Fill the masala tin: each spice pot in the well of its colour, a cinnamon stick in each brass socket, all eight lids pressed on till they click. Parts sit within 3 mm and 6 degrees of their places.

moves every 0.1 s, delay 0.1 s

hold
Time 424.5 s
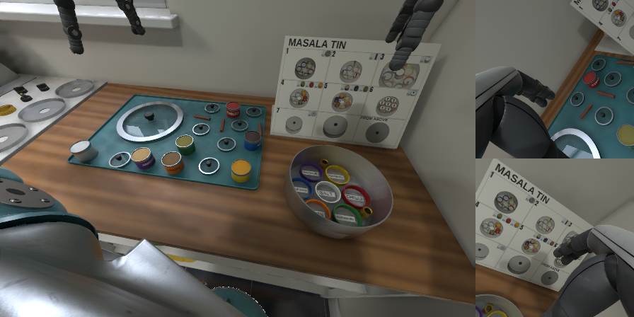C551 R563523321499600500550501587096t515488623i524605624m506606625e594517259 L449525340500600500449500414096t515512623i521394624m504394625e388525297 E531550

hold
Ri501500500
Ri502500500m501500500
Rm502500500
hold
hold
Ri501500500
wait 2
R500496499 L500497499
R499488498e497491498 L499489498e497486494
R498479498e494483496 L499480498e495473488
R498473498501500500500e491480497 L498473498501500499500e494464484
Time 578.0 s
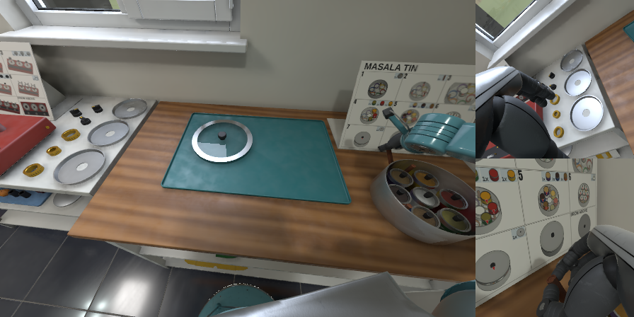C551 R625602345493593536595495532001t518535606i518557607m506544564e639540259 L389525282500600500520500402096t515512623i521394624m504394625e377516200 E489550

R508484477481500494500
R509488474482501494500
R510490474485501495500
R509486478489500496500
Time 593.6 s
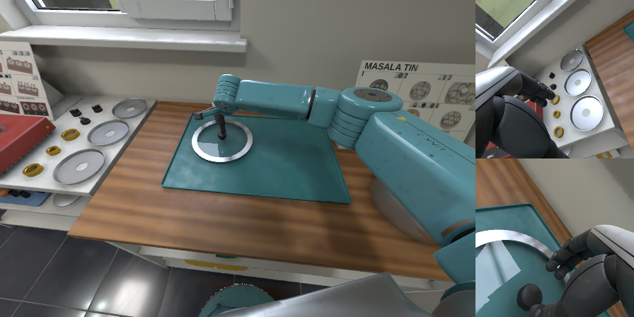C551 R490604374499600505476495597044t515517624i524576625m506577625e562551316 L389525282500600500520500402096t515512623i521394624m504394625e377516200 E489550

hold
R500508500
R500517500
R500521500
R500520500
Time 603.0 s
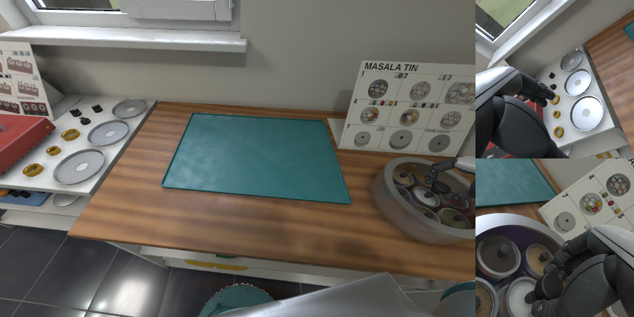C551 R638599308501600506476494597032t515522625i524569625m506569625e635539213 L389525282500600500520500402096t515512623i521394624m504394625e377516200 E489550

Rt500494499i500506500m500507500
hold
Rt500498500i500503500
R500499500
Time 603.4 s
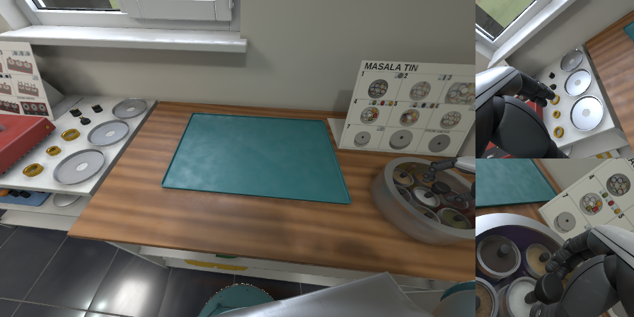C551 R638599308501600506476494597044t515517624i524575625m506576625e635539213 L389525282500600500520500402096t515512623i521394624m504394625e377516200 E489550

R500490500
R500479500
R500469499e498498495
R499462500
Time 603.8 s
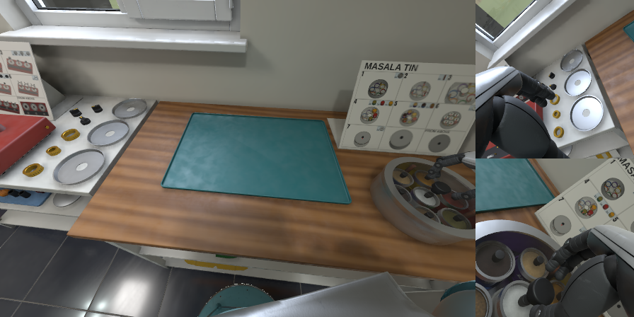C551 R638593308501600506476494597045t515517624i524576625m506576625e635538212 L389525282500600500520500402096t515512623i521394624m504394625e377516200 E489550

R500458500
R500459500
R500466500
R500476500
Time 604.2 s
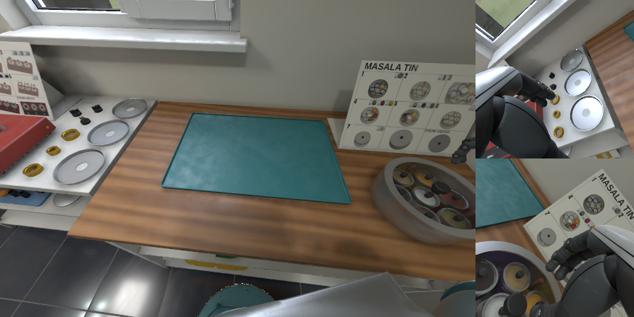C551 R637577308501600506476494597045t515517624i524576625m506576625e634535212 L389525282500600500520500402096t515512623i521394624m504394625e377516200 E489550

R500487500
hold
hold
hold
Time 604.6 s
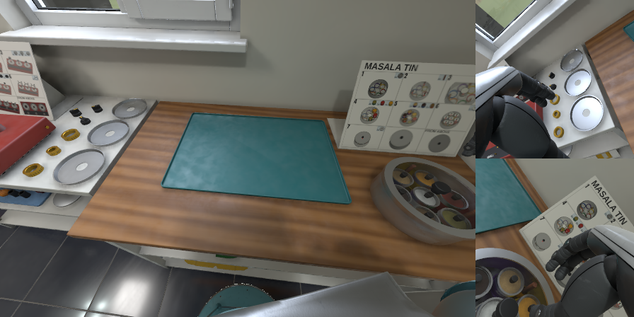C551 R637572307501600506476494597045t515517624i524576625m506576625e635534212 L389525282500600500520500402096t515512623i521394624m504394625e377516200 E489550

hold
hold
hold
hold
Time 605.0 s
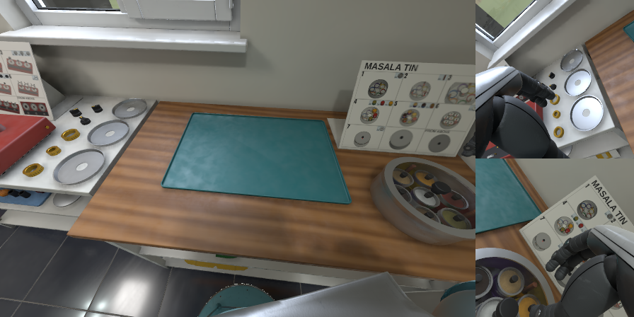C551 R637572307501600506476494597045t515517624i524576625m506576625e635534212 L389525282500600500520500402096t515512623i521394624m504394625e377516200 E489550

hold
hold
hold
hold
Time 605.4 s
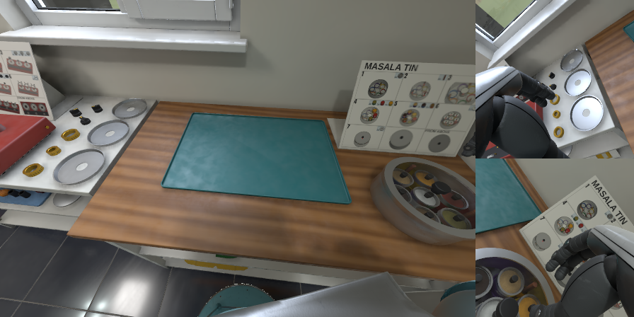C551 R637572308501600506476494597045t515517624i524576625m506576625e635534212 L389525282500600500520500402096t515512623i521394624m504394625e377516200 E489550

done
